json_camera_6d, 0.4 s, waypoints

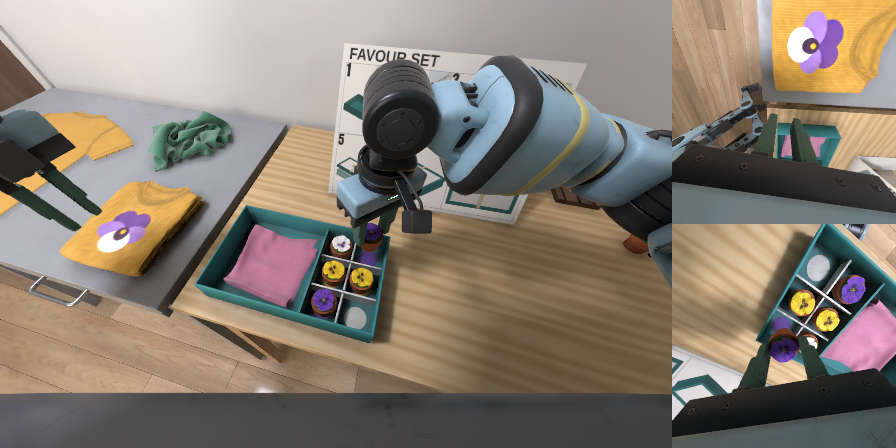R 60 13 408, -1 60 80, -87 39 -30, 40. L -356 -13 339, 15 65 75, 43 -72 54, 20. Base. Head 0 53. Camera 434, 0 -60 -80
{"right": {"position": [0.060, 0.013, 0.408], "rotation": [0.494, 0.700, -0.517, -0.870, 0.393, -0.298], "gripper": 0.040}, "left": {"position": [-0.356, -0.013, 0.339], "rotation": [-0.889, -0.239, 0.390, 0.431, -0.724, 0.539], "gripper": 0.020}, "base": [0.000, 0.000, 0.000], "head": [0.001, 0.929]}

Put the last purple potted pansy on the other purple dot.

{"right": {"position": [0.061, 0.024, 0.421], "rotation": [0.493, 0.700, -0.517, -0.870, 0.393, -0.298], "gripper": 0.030}, "left": {"position": [-0.356, -0.013, 0.338], "rotation": [-0.889, -0.239, 0.390, 0.431, -0.724, 0.539], "gripper": 0.020}, "base": [0.000, 0.000, 0.000], "head": [0.001, 0.928]}
